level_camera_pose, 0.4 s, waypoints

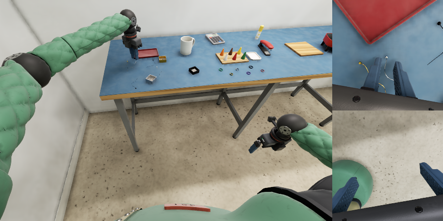R 471 670 303, 0 100 0, 99 0 14, 110. L -195 490 830, 1 100 0, 81 0 -59, 22. Camera 1392, 0 78 63, 100 0 0
R618668326500600500599500514110 L451622458501600500581500441022

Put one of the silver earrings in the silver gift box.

L452630459501600500580500440022
